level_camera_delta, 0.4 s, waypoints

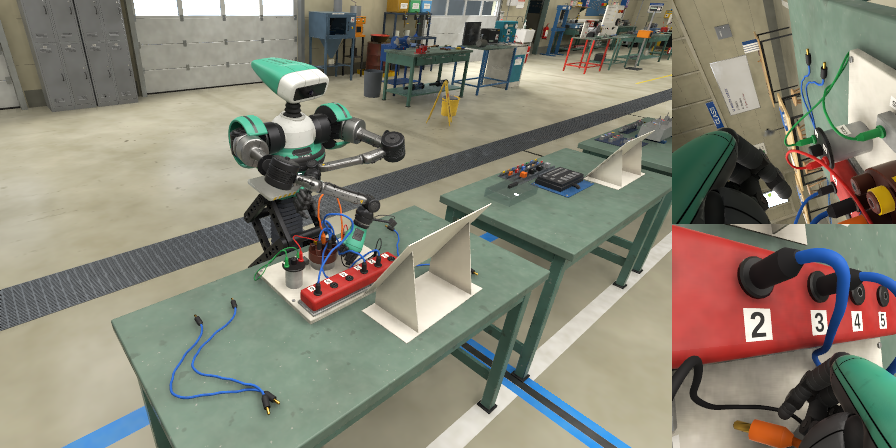R 81 862 1314, -29 88 37, -22 32 -92, 20, tips 15 22 124, 15 71 125, 6 43 75, -10 40 66, -22 39 60. L -65 727 1384, 47 46 -75, 83 5 55, 15, tips 15 -26 125, 15 -67 125, 7 -44 74, -10 -41 66, -22 -39 60. Base. Camera 917, 2 48 88, 100 -4 0

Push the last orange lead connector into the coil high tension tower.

R500498500500500500501t500500500i500500500m500500500r501499499l500500499 L500500500500500500501t500500500i500500500m500500500r500500499l500500499 B500500500
